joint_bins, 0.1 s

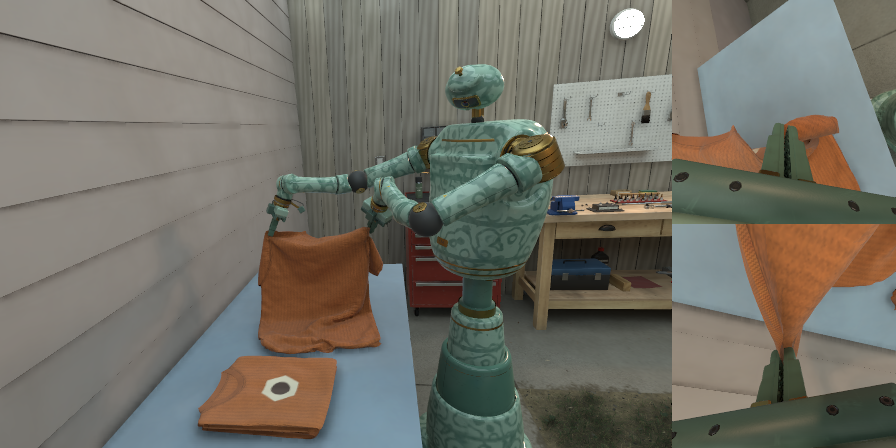R joints 64 34 -43 50 69 -88 -152, 654 -425 347, 42 -12 -90, -2 99 -14, 2. L joints 62 -12 -83 90 76 -81 -28, 292 -255 348, 7 -56 -82, -49 70 -52, 3. Torso joints 535. Base. Camera 777 962 723, -27 -93 -25, -95 29 -7

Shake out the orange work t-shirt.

132 123 122 121 121 123 127 0 128 128 128 128 128 128 129 0 128 128 128 128
